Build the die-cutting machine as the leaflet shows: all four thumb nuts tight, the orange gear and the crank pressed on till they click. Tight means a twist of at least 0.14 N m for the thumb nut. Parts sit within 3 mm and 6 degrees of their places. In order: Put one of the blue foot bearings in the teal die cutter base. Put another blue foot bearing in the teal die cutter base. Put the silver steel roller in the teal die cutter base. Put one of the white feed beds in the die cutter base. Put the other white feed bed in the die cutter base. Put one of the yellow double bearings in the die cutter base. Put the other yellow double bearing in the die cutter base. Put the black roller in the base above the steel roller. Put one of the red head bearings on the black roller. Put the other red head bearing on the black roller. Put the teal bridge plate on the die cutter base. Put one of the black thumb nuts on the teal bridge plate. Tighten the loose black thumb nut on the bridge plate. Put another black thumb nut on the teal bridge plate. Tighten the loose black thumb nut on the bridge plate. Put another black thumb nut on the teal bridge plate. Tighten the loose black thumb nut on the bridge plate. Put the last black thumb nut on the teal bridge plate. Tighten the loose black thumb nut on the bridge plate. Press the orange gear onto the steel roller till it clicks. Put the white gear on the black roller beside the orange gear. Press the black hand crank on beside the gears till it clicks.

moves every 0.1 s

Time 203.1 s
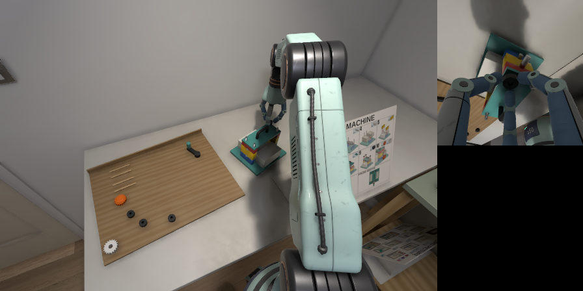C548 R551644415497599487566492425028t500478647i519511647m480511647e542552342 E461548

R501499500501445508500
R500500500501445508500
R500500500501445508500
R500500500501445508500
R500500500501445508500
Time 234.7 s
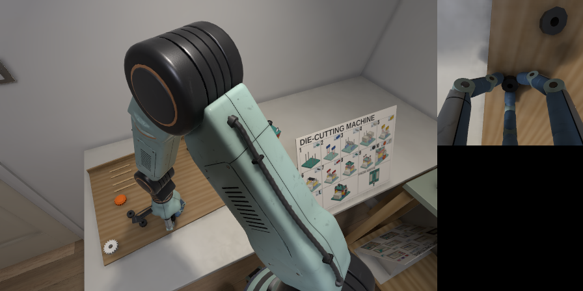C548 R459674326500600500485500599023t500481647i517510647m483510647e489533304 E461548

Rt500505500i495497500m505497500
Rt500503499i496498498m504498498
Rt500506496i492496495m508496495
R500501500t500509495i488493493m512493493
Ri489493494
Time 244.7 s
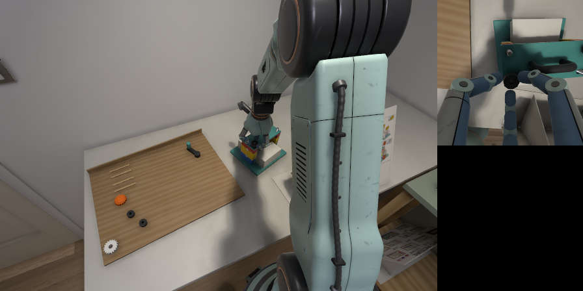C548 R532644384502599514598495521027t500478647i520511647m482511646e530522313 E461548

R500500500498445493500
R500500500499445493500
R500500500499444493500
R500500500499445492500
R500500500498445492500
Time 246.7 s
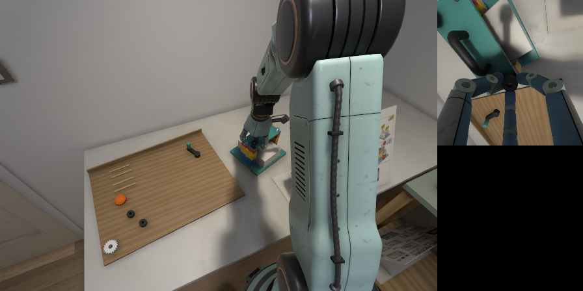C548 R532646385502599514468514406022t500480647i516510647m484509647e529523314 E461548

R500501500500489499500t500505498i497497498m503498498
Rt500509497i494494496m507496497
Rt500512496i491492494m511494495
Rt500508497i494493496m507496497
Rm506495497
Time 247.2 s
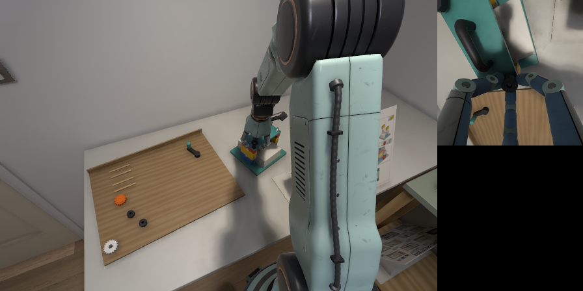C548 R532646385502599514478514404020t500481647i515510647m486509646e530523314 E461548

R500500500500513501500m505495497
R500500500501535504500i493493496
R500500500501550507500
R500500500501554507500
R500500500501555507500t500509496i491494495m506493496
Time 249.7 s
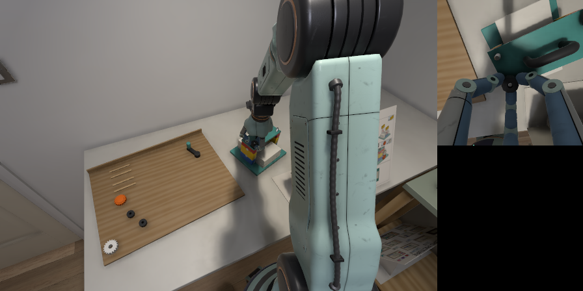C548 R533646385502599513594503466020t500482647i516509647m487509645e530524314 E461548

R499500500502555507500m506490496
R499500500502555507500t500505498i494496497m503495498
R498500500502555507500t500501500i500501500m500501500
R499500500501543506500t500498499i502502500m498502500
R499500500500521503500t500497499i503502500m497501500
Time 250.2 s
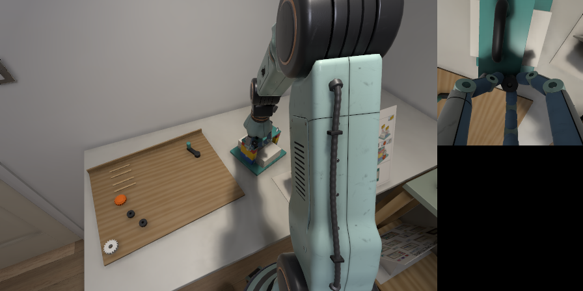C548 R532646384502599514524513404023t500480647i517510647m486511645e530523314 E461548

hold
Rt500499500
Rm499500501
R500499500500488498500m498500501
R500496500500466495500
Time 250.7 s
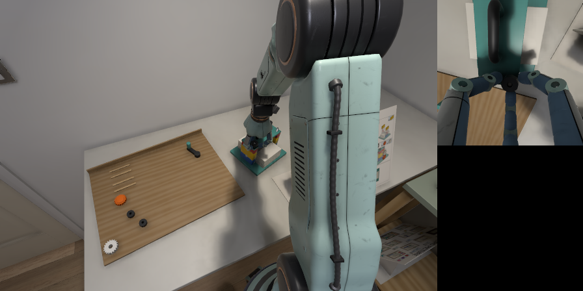C548 R532646384502599514526513404027t500478647i519511647m483511646e530523314 E461548

R500494499499450493500
R500495499498446493500m499500500
R500497500498446493500
R500499500499445493500
R500500500499444493500
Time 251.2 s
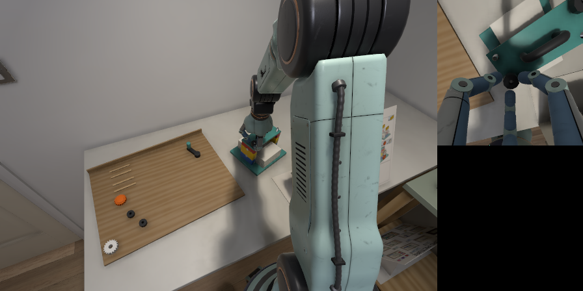C548 R532644384502599514595502470028t500478647i519511647m482511646e530522313 E461548

R501500500498445493500
R500500500498444492500
R500500500499445492500
R500500500499445493500
R500500500498445493500
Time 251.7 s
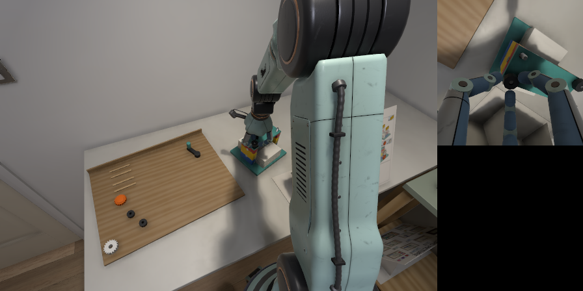C548 R532644384502599514574489566028t500478647i519511647m481511646e530522313 E461548

R500500500498444493500
R500500500499445493500
R500500500499445492500
R500500500499445492500
R500500500498445493500
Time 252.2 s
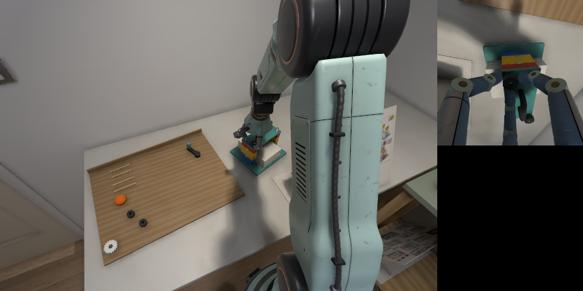C548 R532644384502599514479487597028t500478647i519511647m481511646e530522313 E461548

R500500500498445493500
R500501500499444492500
R500500500499445492500
R500500500498445492500
R500500500498445493500
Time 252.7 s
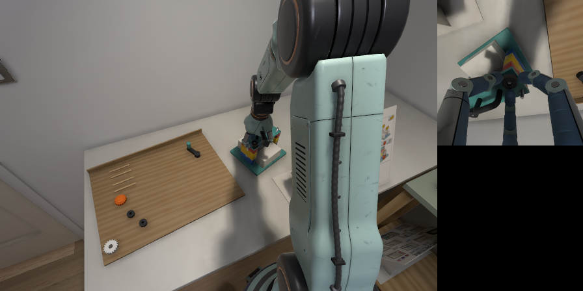C548 R532644384503599514405498531028t500478647i519511647m481511646e530522313 E461548

R500500500499445493500
R500500500499446493500
R500501500499444492500
R500503500499444492500
R500505500498445492500t500505500i496497500m503498500
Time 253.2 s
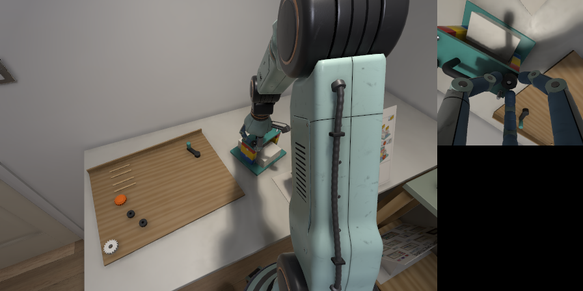C548 R532645384503599514427511433028t500478647i519511647m481511646e530523313 E461548

R500505501498446493500
R500504501499457495500t500500499i495497500m503498501
R500502500500479497500t500499499i498499499m504498500
Ri500499499m504498500
Rt500503499i497497498m502499498
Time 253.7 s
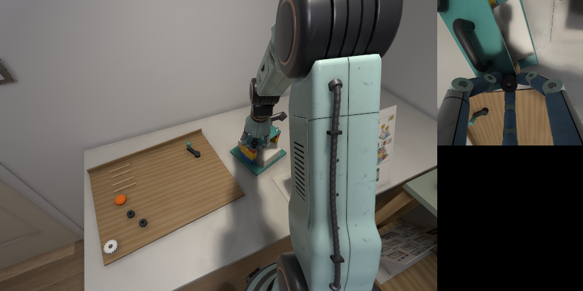C548 R532646384503599514478514404023t500478647i517510647m485509647e529523314 E461548

Rt500507498i492495497m505497497
R500500501500512502500t500508497i490494496m506496496
R500500500501534505500
R500500500502550507500t500506498
R500500500502555507500m507495497
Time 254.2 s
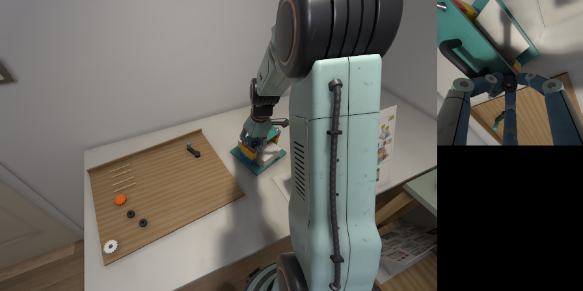C548 R532647384502599514438513423021t500480646i516509647m485509646e530523314 E461548

R500500500501555507500t500507497i490494495m508494496
R500500500501556508500t500508497i489494495m509493495
R500500500501555508500t500509497m510492494
R500500500501555507500
R500500500502555507500t500508497
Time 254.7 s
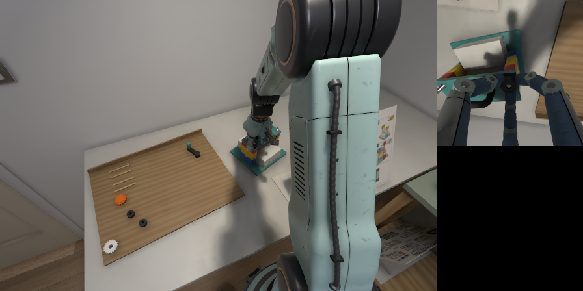C548 R532647385503599513401501515020t500481646i515509646m485509647e529524315 E461548

R500500500502555507500i489494495
R500500500502555508500
R501500500502556508500
R501500499501555508500
R500500499501555508500
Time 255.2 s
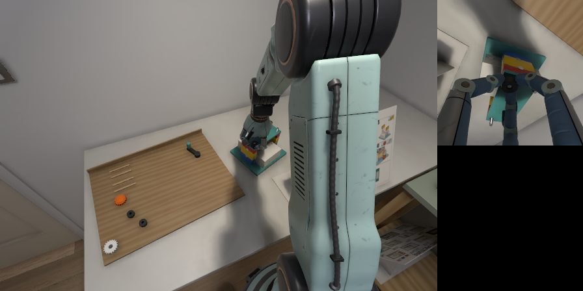C548 R532647385502599513463489592020t500482646i515509647m485510647e530524315 E461548

R500500499502556507500
R500500499502555507500
R500500499502556508500t500505498i488493493m510489493
R500500499502555508500
R500500499501555507500
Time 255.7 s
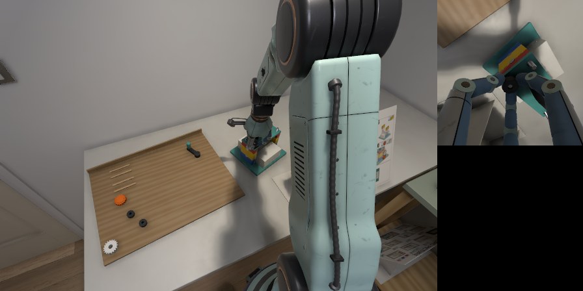C548 R532647385502599514562488577020t500482645i515510647m485510646e530524314 E461548

R499500499501555507500
R499500499502555507500i486494493
R499500499502555508500
R499500499502555508500
R499500499502556507500
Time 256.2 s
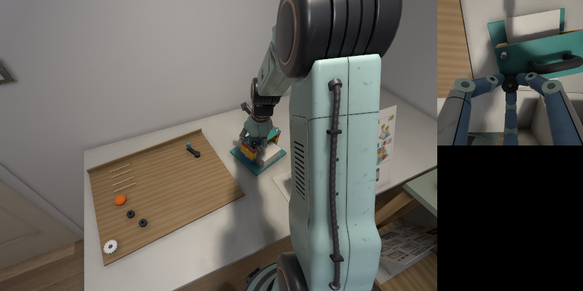C548 R533647385502599514599500486020t500482646i515510647m486510646e530524315 E461548

R498500499502556507500
R498500499501555507500
R498500500501555508500t500503499i493497497m504495498
R498500500502556508500t500501500i500501500m500500501
R499500500502543505500t500498500i502501500m498501500
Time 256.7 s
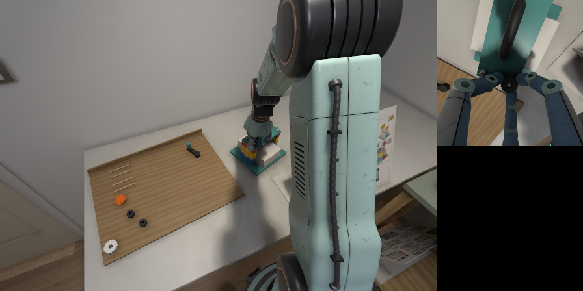C548 R532647385502599514537512408021t500480647i515510647m486510646e530523314 E461548

R499500500501521502500t500498499i502502500m497501500
R499500501500505501500
R500500500
Rt500501500
R500498500500488498500t500501500i502501500
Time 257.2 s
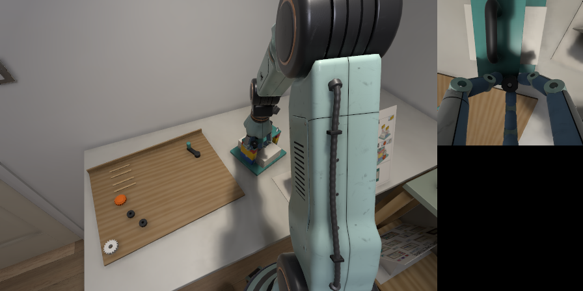C548 R532647384502599514519513403026t500479646i517512647m484511646e530523314 E461548

R500495499499466495500t500500501i502500500m498500501
R500494499499450493500
R500495499498445493500
R500498500498445493500m499500500
R500499500499445493500m499500500
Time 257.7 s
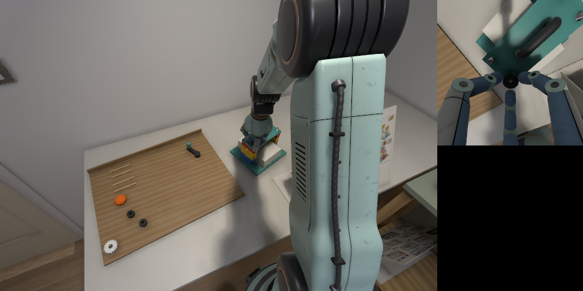C548 R532644384502599514587505451028t500478647i519512647m482511647e530523313 E461548

R500500500499445493500t500499500i500499500
R500500500498445493500
R500500500498445492500
R500500500499445493500
R500500500499445493500
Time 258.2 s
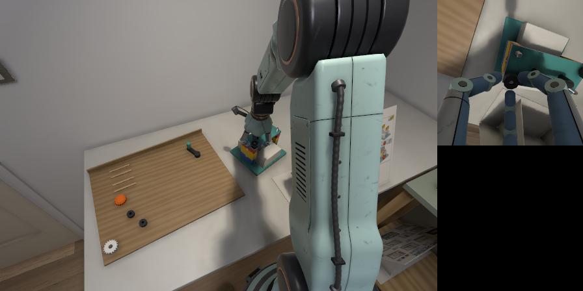C548 R532644384502599514586491550028t500478647i519511647m481511647e530522313 E461548

R500500500499445493500
R500500500498445492500
R500500500498445492500
R500500500498444493500
R500500500499444493500
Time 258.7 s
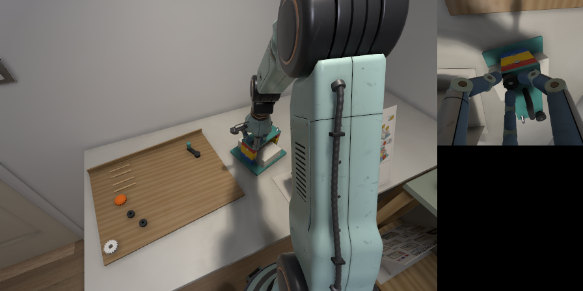C548 R532644384502599513500487599028t500478647i519511647m481511647e530523313 E461548

R500500500499444493500
R500500500499445492500
R500500500499446492500
R500500500498445492500
R500500500498444492500
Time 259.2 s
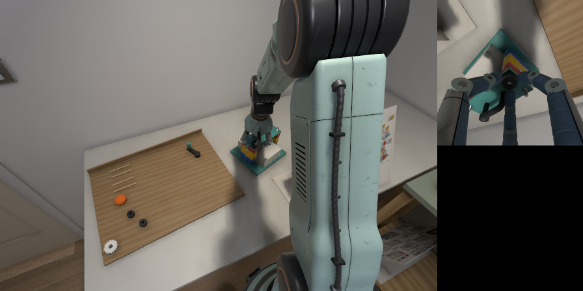C548 R532644384503599514413496549028t500478647i519511647m481511647e530522313 E461548

R500500500498445493500
R500500500499445493500
R500500500499445493500
R500501500499445492500
R500503500499444492500
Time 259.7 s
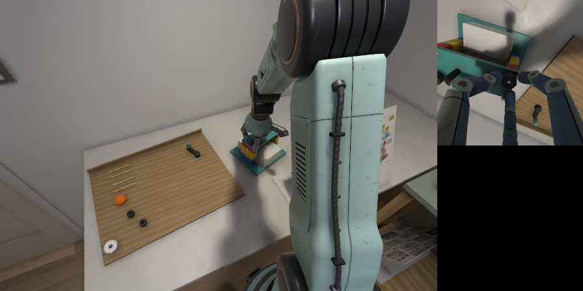C548 R532644384503599514413509451028t500478647i519511647m481511647e530522313 E461548

R500505501498444492500t500505500i495497500m504497500
R500506501498444492500
R500504501499458495500t500506500i494497499m505497500
R500502500500479498500t500500499i499499499m505498500
Rt500503499i496497498m502499499
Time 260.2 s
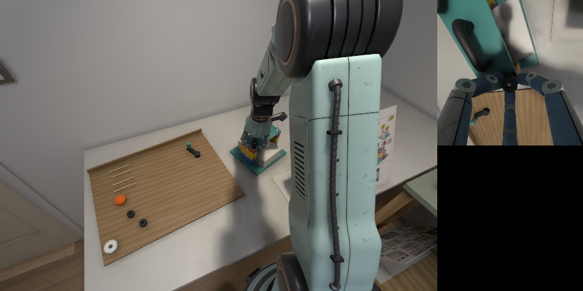C548 R532646385502599514477514404022t500480648i516510647m484509647e530523314 E461548

Rt500507497i493494496m506497496
Rt500511496i489492494m510495494
R500500500500513501500t500511495i487491493m511494494
R500500500501535504500t500508497i491493496m507495497
R500500500501549507500
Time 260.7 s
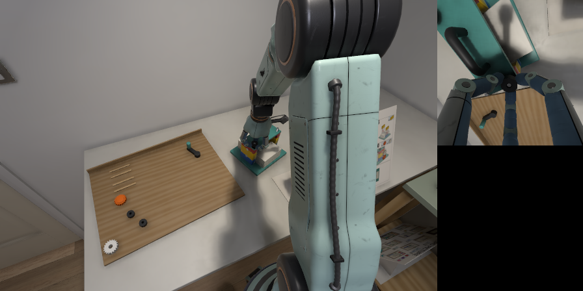C548 R532647384503599514455514412020t500481647i515509647m486509646e529523314 E461548

R500500500501554508500m507494496
R500501500501556507500t500509496i490494495m508493495
R500501500502556507500t500510496i489493495m510492494
R500500500502555507500
R500500500502555508500i489493495m511492494
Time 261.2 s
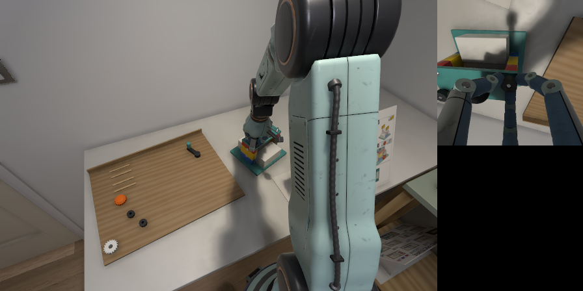C548 R532647385503599514400504494020t500481647i514509647m485509647e529524314 E461548

R500501500501555508500t500510496
R500500499501555508500
R500500500502555507500
R500501500502556507500
R500501499502556508500m512490492
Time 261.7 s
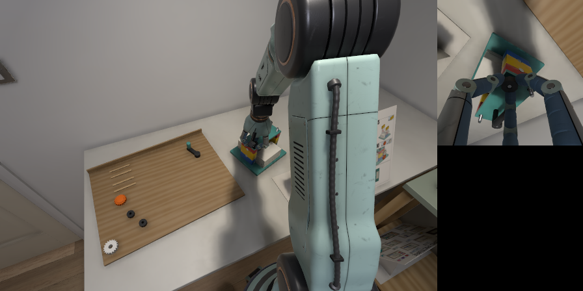C548 R532647385503599513444491583020t500482646i514510647m485510647e529524315 E461548

R500500499502555508500
R500500499501555508500
R500500499501555508500t500508497i488492494m511489493
R499500499502555507500
R499501499502556507500
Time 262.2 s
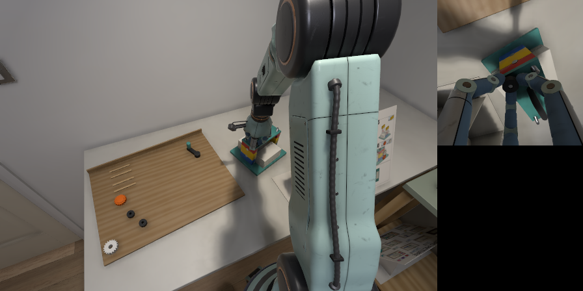C548 R532647385502599513544487589020t500483646i515511648m485510647e530524315 E461548

R499501499502555508500
R500500499502555508500
R499500499501555507500
R499501500501555507500
R499501500502555507500
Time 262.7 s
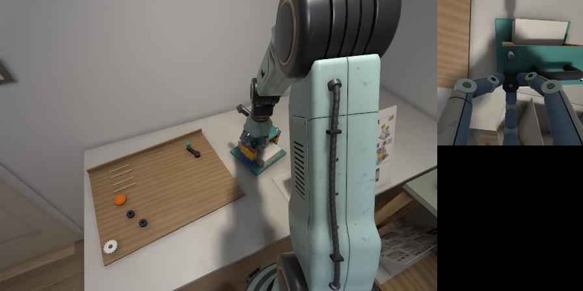C548 R532647385502599513600497506020t500483646i515510648m486510646e530524315 E461548

R499500499502555507500t500507497i486492492m509488494
R499500500502556508500
R499501500502555508500
R499500500502555507500t500504498i493496497m505494497
R498500500501555507500t500501500i501500501m500501500
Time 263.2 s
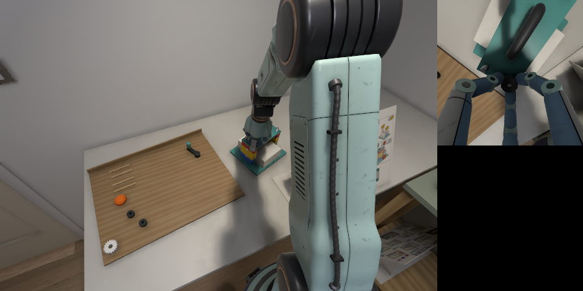C548 R533647385502599514556510418020t500481647i515509647m486509646e530524315 E461548

R498500500501543506500t500499499i503502500m499502500
R499500501501521503500t500497499i504503500m496503500
hold
R500500500500501500500t500498500
Ri502501499m498500500
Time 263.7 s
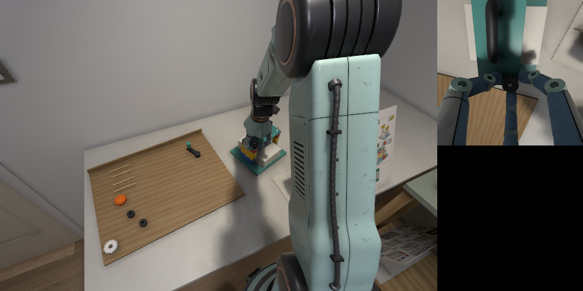C548 R532647385502599514519513403028t500478646i520512648m483512646e530524315 E461548

Ri500500499
R500499500500487498500
R500496499499465495500m499499501
R500494499499450493500i499499500
R500495499499445493500
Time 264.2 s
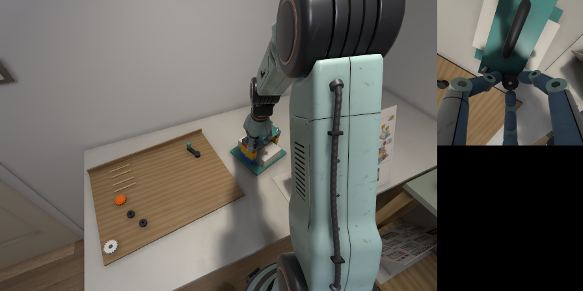C548 R532645384502599514560510420030t500477647i520512647m481512647e530523313 E461548

R500497500498444493500
R500499500498444492500
R500500500499444492500
R500500500499444493500
R500500500498445493500
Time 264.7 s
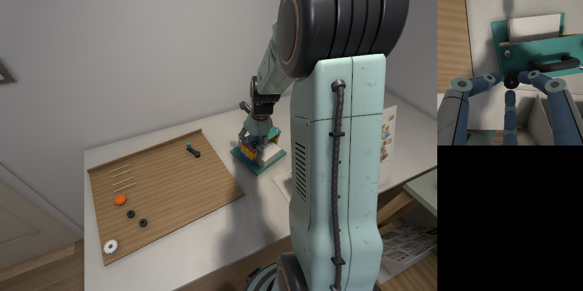C548 R532645384502599514599496512029t500477647i519511647m481511647e530522313 E461548

R500500500498444493500
R500500500499443493500
R500500500499444492500
R500500500499444492500
R500500500498444493500
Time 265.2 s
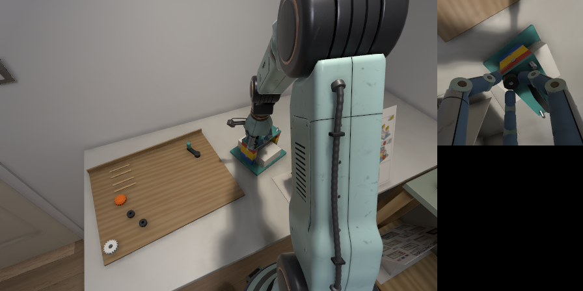C548 R532645384502599514537486592029t500477647i519511647m481511647e530523313 E461548

R501500500498444492500
R500501500499445492500
R499500500499445493500
R500500500498445493500
R501500500498444492500
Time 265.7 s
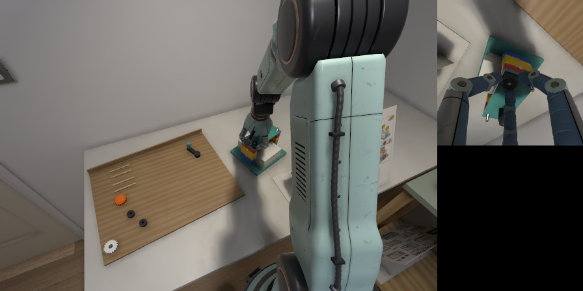C548 R532645384502599514437491577029t500477647i519511647m481511647e530523313 E461548

R500500500499444492500
R499500500499444492500
R500500500498444492500
R500501500498444493500
R500503500499445493500
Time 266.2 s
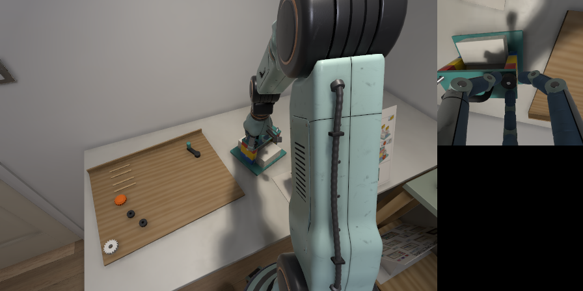C548 R532645384502599513401505483029t500477647i519511647m481511647e530523313 E461548

R500505501499444492500t500505500i495497500m505497500
R500505501499444492500
R500504501499457494500t500501500i495497500m505497500
R500502500499479497500t500502499i498499499m502499499
Rt500505498i494496497m506497497
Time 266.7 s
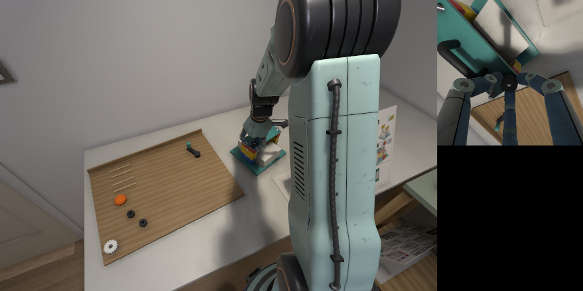C548 R532647385503599514446513417023t500479647i516510648m484509648e529524315 E461548

Rt500509497i491494495m510495495
Rt500508497i492494496m509496496
R500500500501513502500
R500500500501536505500
R500500500501551507500m508495496
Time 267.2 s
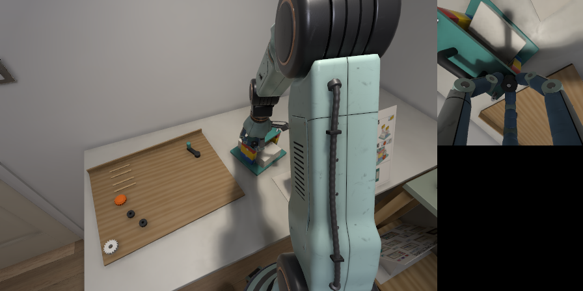C548 R532647385503599514427511433021t500480647i515509647m485509647e529524315 E461548

R500500500501555508500i491494495
R500501500502557508500i489498496
R500501500502558507500i486502495m509493495
R499500500502558508500i483506495m512492494
R498500500502557508500i481508495m513491493
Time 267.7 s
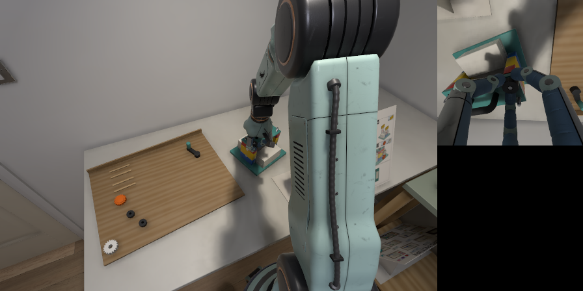C548 R533647384503599513405499531021t500484645i519497645m483511648e529524315 E461548

R498500501502556508500m513490492
R497499502502556508500m514488492
R497499503502545506500t500501500i485516498m514487492
R498499503501523503500t500502499i491505497m515491492
R500499503i491502497m518496492
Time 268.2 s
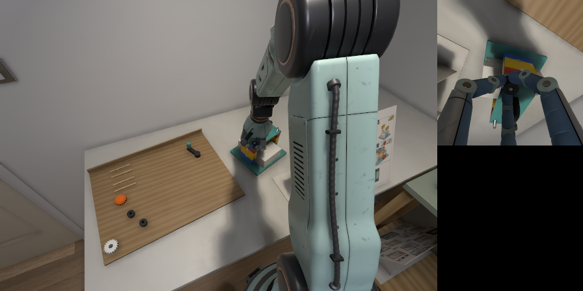C548 R532647384503599513459489591018t500485645i513498644m479506647e529524315 E461548

Rm519498492
Ri491501496m519498492
R500500500500500500500t500502499i490502496
hold
Ri490502496m518496492
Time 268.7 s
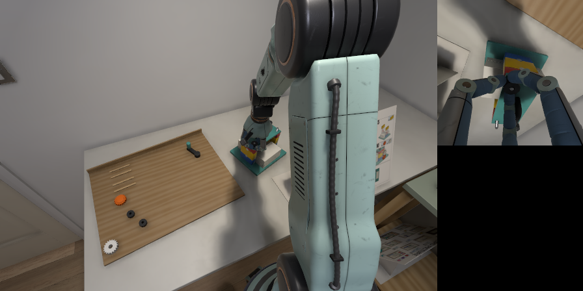C548 R533647384503599513460490591018t500485645i514497643m482509647e529524315 E461548

Rt500501500m518497492
R500500500500500500500
Rm518497492
hold
hold
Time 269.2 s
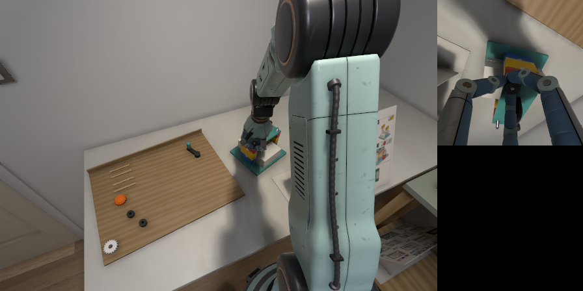C548 R533647384503599512461490591018t500485645i515496643m483511647e529524315 E461548

Ri493500498m512496495
Ri498500500m504499499
Rt500499500i501501500m499500500
Rt500496500i503502500m497502500
hold
Rt500498500i502502500
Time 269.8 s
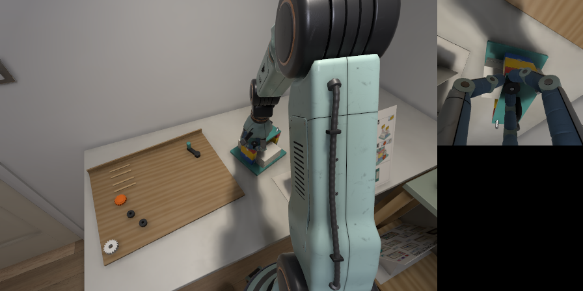C548 R533647384503599513460490591023t500482645i517497643m480512648e530524315 E461548

Rt500499500i502503500
Rt500498501i502507502m500499500
R500499500t500497501i501510502m501499499
R499493501501499500500i501509502
R499487502
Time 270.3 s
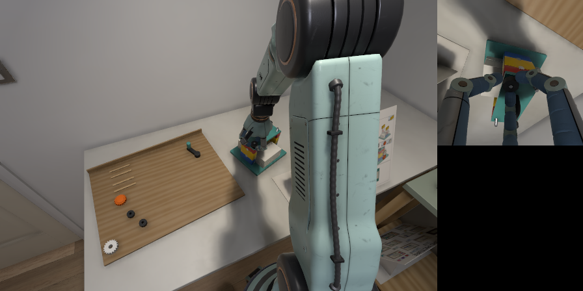C548 R532645384503599513460489591027t500479646i519508645m481512647e530523314 E461548

R499483502i500503501
R500483501t500499501i500502501
R500484501i500502501
R500487500
R500492500
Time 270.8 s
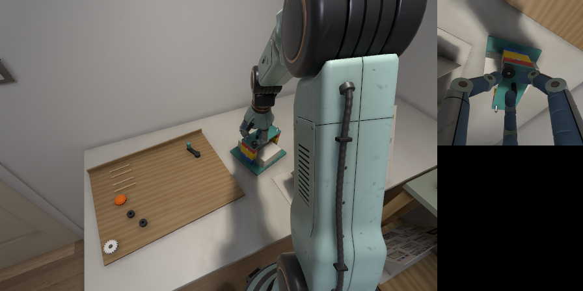C548 R532637385503599514460489591029t500478647i519511647m481511646e530520309 E461548

hold
hold
hold
R501501500500506501500
R501503501500511502500
R501509501501510502500
